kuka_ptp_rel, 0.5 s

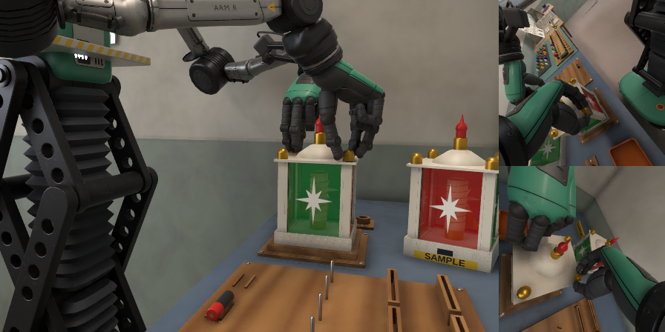R joints 31 20 -51 92 34 -58 -1, 474 26 975, 6 1 -100, 66 75 5, 20, tips 15 29 124, 24 64 125, 6 65 125, -10 40 63, -22 39 57. L joints 15 33 -26 102 68 -85 -62, 373 130 974, -2 4 -100, 6 100 4, 17, tips 15 -30 123, 24 -62 125, 6 -62 124, -10 -42 57, -22 -42 51. Torso joints 451. Base. Camera 523 -604 1028, -31 94 -13, 95 31 0

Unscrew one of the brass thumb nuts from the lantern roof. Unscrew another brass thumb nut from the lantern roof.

R: PTP_REL {A1 -2.88, A2 -7.87, A3 0.67, A4 -0.25, A5 -23.22, A6 -14.09, A7 33.98}
R: GRIP(11.7)
R: SET_thumb({thumb_x -0.3, thumb_y 2.6, thumb_z 0.2})
R: SET_index({index_x 0.0, index_y -4.8, index_z 0.1})
R: SET_middle({middle_x 0.0, middle_y -2.3, middle_z 0.2})
R: SET_ring({ring_x 0.0, ring_y 0.5, ring_z 2.3})
R: SET_little({little_x 0.0, little_y -0.1, little_z 2.7})
L: PTP_REL {A1 10.89, A2 -2.91, A3 -8.72, A4 -10.93, A5 6.01, A6 -13.11, A7 -27.51}
L: GRIP(10.8)
L: SET_thumb({thumb_x 0.0, thumb_y -4.5, thumb_z 1.0})
L: SET_index({index_x -0.6, index_y 0.7, index_z 0.4})
L: SET_middle({middle_x 0.0, middle_y 4.3, middle_z 0.3})
L: SET_ring({ring_x 0.1, ring_y 1.0, ring_z 8.8})
L: SET_little({little_x 0.6, little_y 3.0, little_z 9.1})
